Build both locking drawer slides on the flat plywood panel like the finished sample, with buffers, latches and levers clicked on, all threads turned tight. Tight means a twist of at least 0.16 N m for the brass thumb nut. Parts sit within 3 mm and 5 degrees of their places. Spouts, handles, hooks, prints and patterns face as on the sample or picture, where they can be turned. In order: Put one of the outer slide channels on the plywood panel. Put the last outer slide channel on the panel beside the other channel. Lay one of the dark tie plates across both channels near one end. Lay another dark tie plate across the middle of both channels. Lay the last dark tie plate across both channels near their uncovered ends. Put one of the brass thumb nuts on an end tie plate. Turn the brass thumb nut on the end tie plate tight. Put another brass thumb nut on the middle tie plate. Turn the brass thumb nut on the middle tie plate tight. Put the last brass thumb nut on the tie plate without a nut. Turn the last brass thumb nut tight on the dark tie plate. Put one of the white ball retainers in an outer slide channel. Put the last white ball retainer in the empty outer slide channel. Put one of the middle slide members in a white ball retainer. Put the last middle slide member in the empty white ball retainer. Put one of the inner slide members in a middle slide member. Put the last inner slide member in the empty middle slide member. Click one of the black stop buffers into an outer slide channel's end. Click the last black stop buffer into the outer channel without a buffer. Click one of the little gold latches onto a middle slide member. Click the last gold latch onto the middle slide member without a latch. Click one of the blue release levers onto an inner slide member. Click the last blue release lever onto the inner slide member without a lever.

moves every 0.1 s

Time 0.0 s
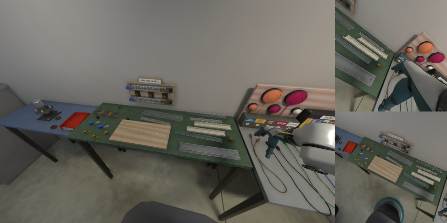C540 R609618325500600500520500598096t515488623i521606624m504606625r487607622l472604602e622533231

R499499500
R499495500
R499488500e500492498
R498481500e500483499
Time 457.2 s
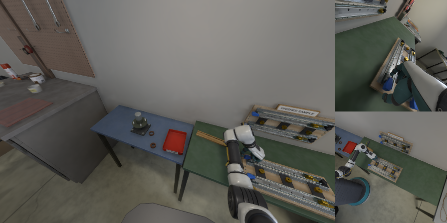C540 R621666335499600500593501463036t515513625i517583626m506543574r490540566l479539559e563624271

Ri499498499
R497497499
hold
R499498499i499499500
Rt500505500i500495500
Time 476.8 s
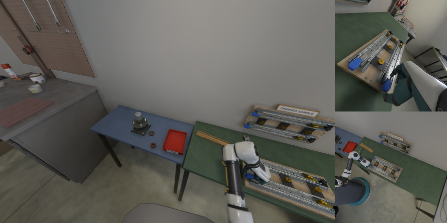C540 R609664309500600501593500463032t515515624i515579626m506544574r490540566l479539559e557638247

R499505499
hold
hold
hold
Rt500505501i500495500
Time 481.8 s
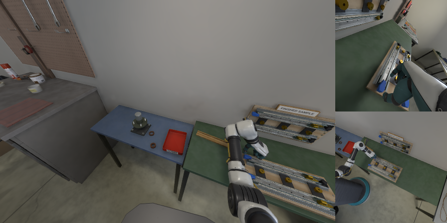C540 R621656335500600499593500463032t515514624i516579626m506543574r490540566l479539559e563623272

hold
hold
hold
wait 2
R499502499500499500500
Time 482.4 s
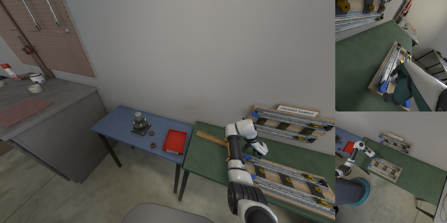C540 R621656336500600500593500463032t515514624i516579626m506543574r490540566l479539559e564622274

R499507498
R499513498
R499516499
R498516499
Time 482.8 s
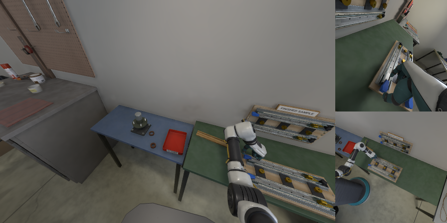C540 R621661336500600500593500464032t515514624i516579626m506543574r490540566l479539559e563623273

R498513499
R499508499
R499504499
hold
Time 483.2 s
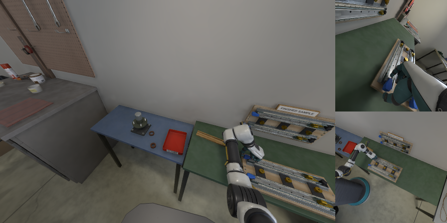C540 R621665336500600500593500464032t515514624i516579626m506543574r490540566l479539559e563623272

hold
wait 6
Rt500505500i499495500
hold
Rt500505500i500495500
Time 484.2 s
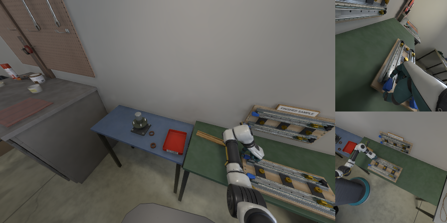C540 R621666336500600500593500464027t515518624i515576626m506543574r490540566l479539559e563624272

Rt500504500i500494500
Rt500504500i500494500
Rt500504500i500494500
Rt500501500i500497500
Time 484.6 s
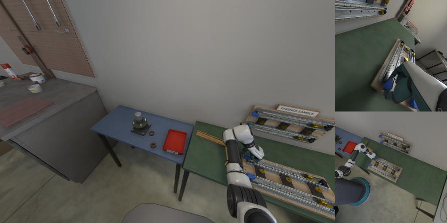C540 R621666336500600500593500464021t515521625i515571626m506543574r490540566l479539559e563624272

R499498499t500508499i501490498m500500499r500500499l500500499
Rt501516496i502483495m500500497r500500497l501500497
Rt502521495i503479494
Rm500500497r500500497
Rt502522495i503479494m500500497r500500497l501500497
Rm500500497
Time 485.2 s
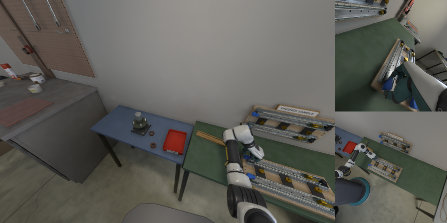C540 R621666336500600500593500464020t515522625i515569625m506543570r491540561l479539555e563624272

Rm500500497r500500497
Rm500500497r500500497l500500498
R498498498
R498498497m500500497r499501498l500501498
